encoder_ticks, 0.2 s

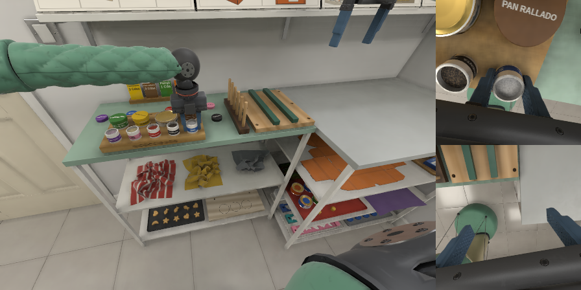R joints 16 119 5 115 125 -96 25, 505 -542 309, 0 0 -100, 0 -100 0, 110. L joints 103 20 -96 109 101 -84 81, 635 -111 43, 0 0 -100, -14 -99 0, 39. Torso joints 481. Base. Camera 138 -33 397, 70 -25 -67, -34 -94 0
2228,3400,2106,3359,3465,951,2327,110,3224,2272,955,3294,3196,1090,2966,39,481,0,0,2048

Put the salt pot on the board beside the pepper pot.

2228,3400,2106,3359,3466,951,2327,110,3224,2272,955,3295,3196,1089,2966,54,481,0,0,2048
